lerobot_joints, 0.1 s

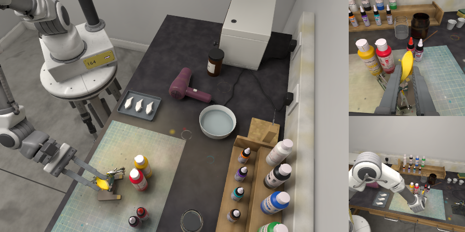R joints 18 39 -5 111 99 50 42, 599 -45 120, 66 51 -55, 57 -82 -8, 20. Torso joints 309. Camera 862 87 735, -49 21 -84, 45 89 -4
{"j1.pos": 17.6, "j2.pos": 39.2, "j3.pos": -5.5, "j4.pos": 111.3, "j5.pos": 99.0, "j6.pos": 49.8, "j7.pos": 41.9, "grip.pos": 25, "t1.pos": 309.0}

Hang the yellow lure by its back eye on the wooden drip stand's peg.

{"j1.pos": 14.5, "j2.pos": 34.1, "j3.pos": -7.2, "j4.pos": 111.0, "j5.pos": 91.9, "j6.pos": 44.7, "j7.pos": 48.9, "grip.pos": 0, "t1.pos": 309.0}
